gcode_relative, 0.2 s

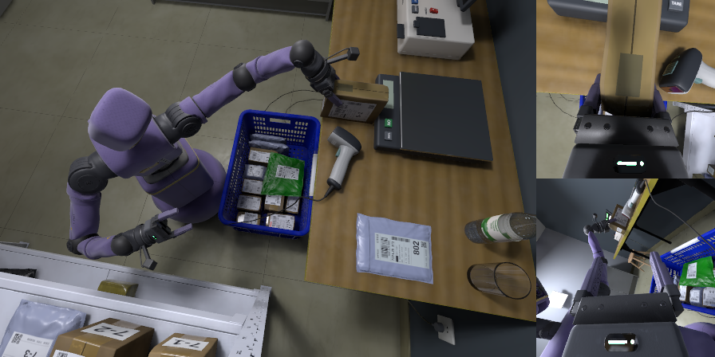R 393 -4 767, 24 97 10, 50 -3 -87, 68. L 364 587 846, 50 49 -71, 70 -72 0, 57. Camera 640 143 1456, -28 18 -94, 58 81 -2

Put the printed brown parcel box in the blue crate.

T1 G91 G1 X0.0 Y0.0 Z0.0 A0.0 B0.0 C0.0 S68.0
T2 G91 G1 X-6.7 Y-6.6 Z16.7 A0.4 B-2.4 C0.0 S49.4
